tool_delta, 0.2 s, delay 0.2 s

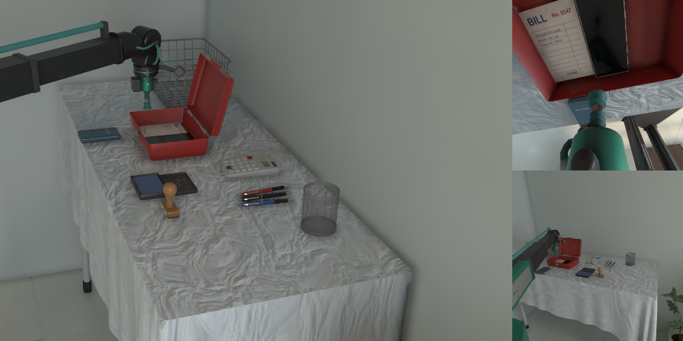R -273 713 1899, 0 100 0, 36 0 -93, 40. Camera 815, 2 43 90, 100 -4 0

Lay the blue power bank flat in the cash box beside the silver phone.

R412452504500500500500
